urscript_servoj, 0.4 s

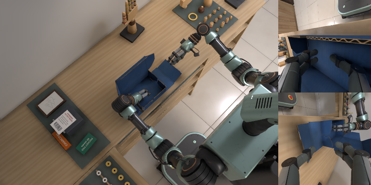R joints 21 23 85 80 -96 -74, 527 -192 103, 8 83 -55, 5 55 84, 51, tips 0 -33 146, 12 36 146, -12 36 146. L joints 21 -5 85 37 -104 -84, 514 52 28, -4 -65 -76, 9 75 -65, 29, tips 0 21 143, 12 -25 146, -12 -25 147. Torso joints 682. Base. Camera 158 431 1402, 27 -26 -93, -71 -71 -1
servoj([0.3613, 0.4072, 1.4912, 1.3932, -1.6825, -1.2907]) # right
rq_move(151) # right
set_thumb([0.000, -0.033, 0.146]) # right
set_index([0.012, 0.036, 0.146]) # right
set_middle([-0.012, 0.036, 0.146]) # right
servoj([0.3734, -0.0868, 1.4778, 0.6520, -1.8172, -1.4694]) # left
rq_move(196) # left
set_thumb([0.000, 0.021, 0.143]) # left
set_index([0.012, -0.025, 0.146]) # left
set_middle([-0.012, -0.025, 0.147]) # left
set_torso([0.682])
set_base([0.000, 0.000, 0.0000])

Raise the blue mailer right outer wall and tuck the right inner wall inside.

servoj([0.3544, 0.4035, 1.3092, 1.3779, -1.6460, -1.4727]) # right
rq_move(142) # right
set_thumb([0.000, -0.036, 0.146]) # right
set_index([0.012, 0.035, 0.146]) # right
set_middle([-0.012, 0.035, 0.146]) # right
servoj([0.3694, -0.0789, 1.4255, 0.6603, -1.7814, -1.4951]) # left
rq_move(111) # left
set_thumb([0.000, 0.063, 0.146]) # left
set_index([0.012, -0.026, 0.146]) # left
set_middle([-0.012, -0.025, 0.146]) # left
set_torso([0.681])
